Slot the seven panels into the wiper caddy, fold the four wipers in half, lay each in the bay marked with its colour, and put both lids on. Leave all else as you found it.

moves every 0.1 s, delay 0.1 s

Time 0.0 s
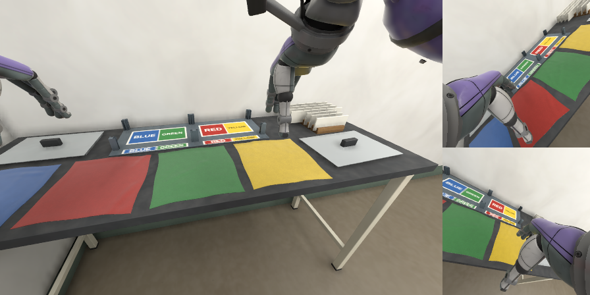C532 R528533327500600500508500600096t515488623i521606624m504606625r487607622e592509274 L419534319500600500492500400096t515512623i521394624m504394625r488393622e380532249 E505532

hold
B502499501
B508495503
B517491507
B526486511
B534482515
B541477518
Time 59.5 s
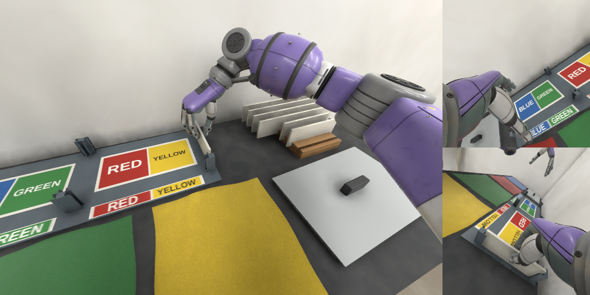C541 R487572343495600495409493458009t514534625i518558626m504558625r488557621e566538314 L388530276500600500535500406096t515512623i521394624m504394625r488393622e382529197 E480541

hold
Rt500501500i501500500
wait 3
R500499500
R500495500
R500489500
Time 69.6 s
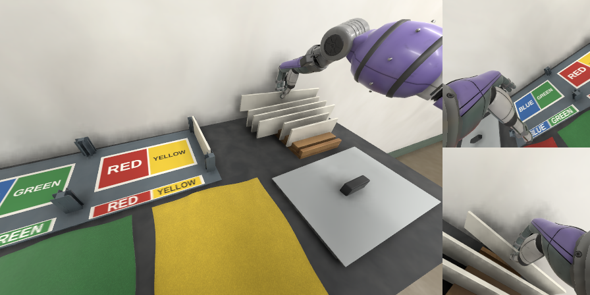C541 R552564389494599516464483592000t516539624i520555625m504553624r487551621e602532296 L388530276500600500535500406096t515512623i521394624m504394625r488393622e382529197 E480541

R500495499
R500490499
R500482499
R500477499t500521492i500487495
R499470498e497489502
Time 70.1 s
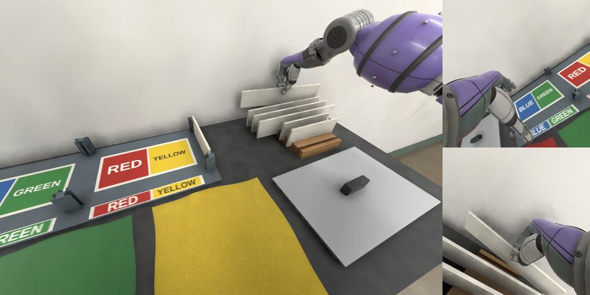C541 R552560389494598516464483592000t516539624i520555625m504553624r487551621e602531296 L388530276500600500535500406096t515512623i521394624m504394625r488393622e382529197 E480541

R497467496e496486503
R489474489
R479486481
R473496475
R470498473499499500500
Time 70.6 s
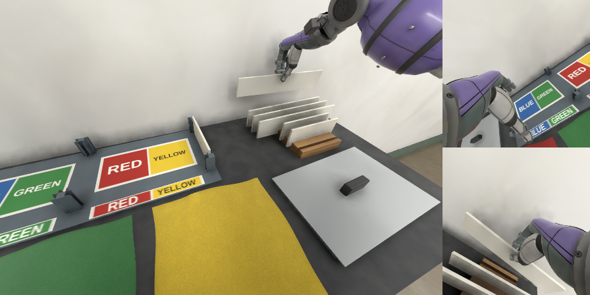C541 R546548383494598516464483592001t516538625i522555625m504553624r487552621e601527296 L388530276500600500535500406096t515512623i521394624m504394625r488393622e382529197 E480541

R469500472
R468500473
R467500472t499521491e497495503
R468499472499500500500
R469499472
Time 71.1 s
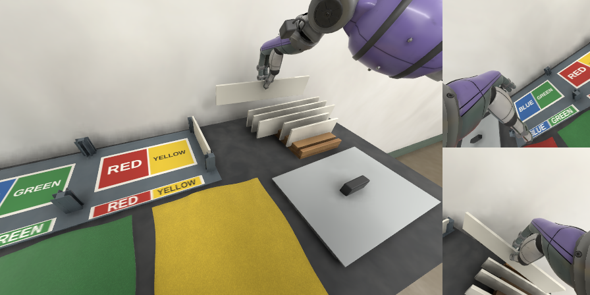C541 R530547368494599515463483591001t515538625i522555625m504553624r487552621e601526296 L388530276500600500535500406096t515512623i521394624m504394625r488393622e382529197 E480541

R469500473499499500500
R468500473
R468500472499499500500
R469499473e485493511
R469499473e482492511
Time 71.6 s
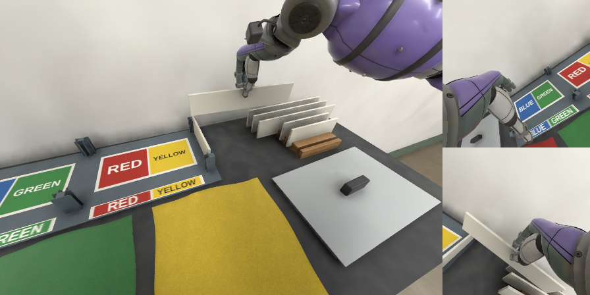C541 R514547354494599514462484591001t515538624i522555625m504553624r487552621e596525300 L388530276500600500535500406096t515512623i521394624m504394625r488393622e382529197 E480541

R469499473499500500500e480491511
R468500472e478492512
R469500473499499499500e476492512
R468500472e474491512
R468499472499499500500
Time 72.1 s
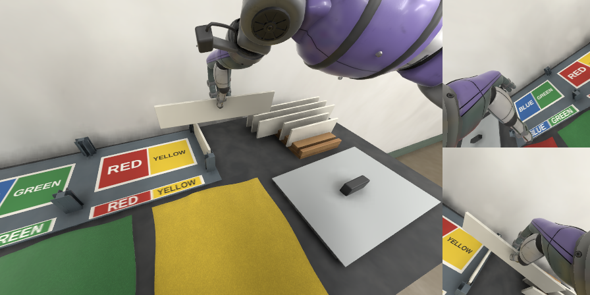C541 R500547341494599513462485591001t515538624i522555625m504553624r487552621e586521306 L388530276500600500535500406096t515512623i521394624m504394625r488393622e382529197 E480541

R468499472
R469500473
R469500473
R469500473499499500500e464489506
R468499472e462487504
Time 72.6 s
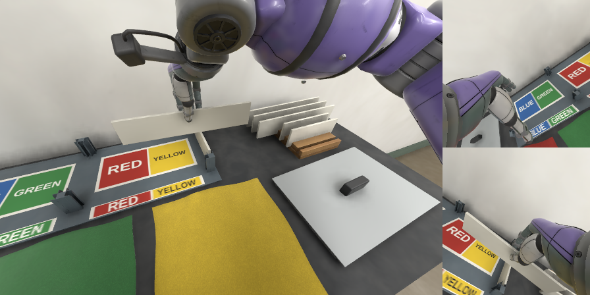C541 R482548326494599513461486591001t515538624i522555625m504553624r487552621e570517311 L388530276500600500535500406096t515512623i521394624m504394625r488393622e382529197 E480541

R468499472
R469500473t498521491i498487494m501495498r501497499
R471504476
R474509479
R480515486
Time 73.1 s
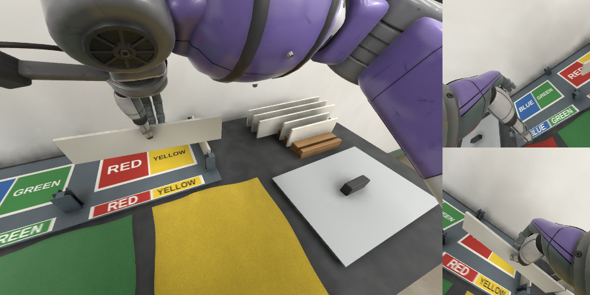C541 R466548312494599512461487591001t515538624i521554625m505553625r488552621e550512312 L388530276500600500535500406096t515512623i521394624m504394625r488393622e382529197 E480541

R485517492499500500500
R490516496e488505500
R494511498e493503500
R497505498e498500500
hold
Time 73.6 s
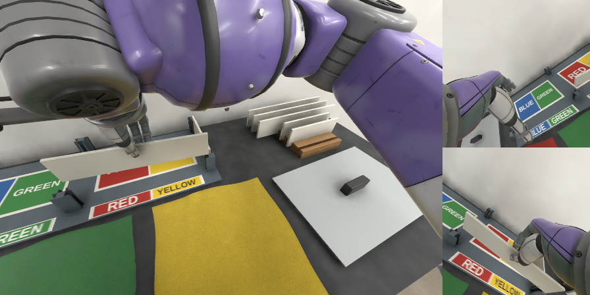C541 R460556309495599511461488591001t515538624i521555625m505553625r488552621e542515313 L388530276500600500535500406096t515512623i521394624m504394625r488393622e382529197 E480541

hold
R500499501
hold
hold
R500500500500499499500
hold
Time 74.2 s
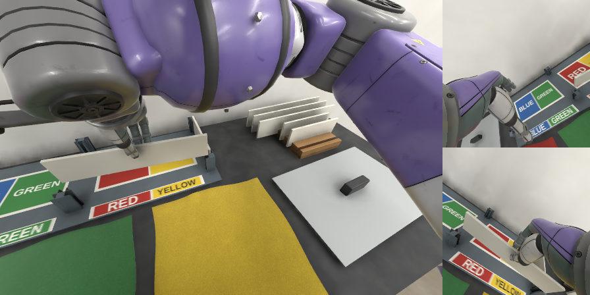C541 R460556309495599511461488591001t515538624i521555625m505553625r488552621e541515313 L388530276500600500535500406096t515512623i521394624m504394625r488393622e382529197 E480541

R500501500499498499500
R500501500499497498500
R500502500498497498500
R500502500498497498500
R501502500498497498500
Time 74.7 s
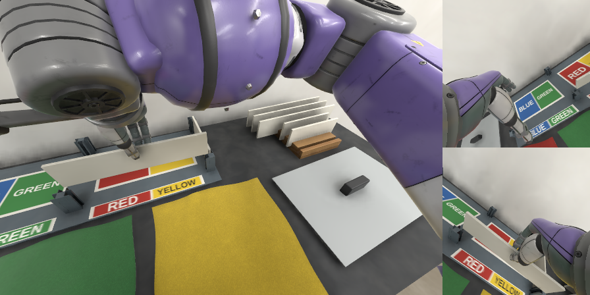C541 R460557309497600509456491590001t515538624i521555625m505553625r488552621e542515313 L388530276500600500535500406096t515512623i521394624m504394625r488393622e382529197 E480541

R501501500499497498500
R500501500499497498500
hold
hold
hold
